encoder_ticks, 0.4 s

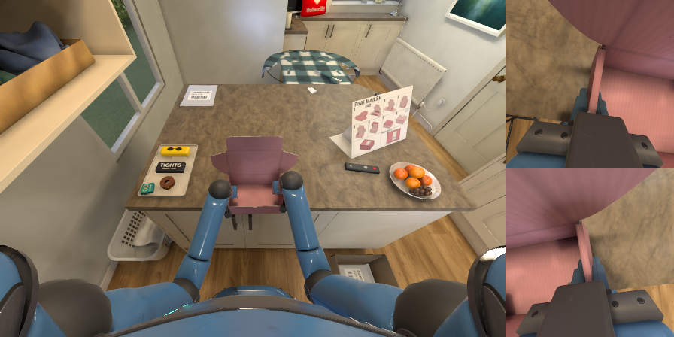R joints -13 7 108 -4 -92 11, 540 -126 947, 39 2 -92, 2 -100 -1, 14. L joints -17 3 109 -8 -86 16, 534 113 937, 47 1 -88, 1 -100 0, 13. Torso joints 743. Base. Head 0 52. Camera 103 1 1663, 62 0 -78, 0 -100 0
1903,2127,3276,2003,1000,2170,14,1859,2088,3286,1955,1073,2231,13,743,0,0,2048,2048,2634

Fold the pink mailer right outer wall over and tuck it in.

1902,2126,3278,1996,1010,2166,0,1860,2082,3268,1956,1097,2232,0,742,0,0,2048,2048,2634
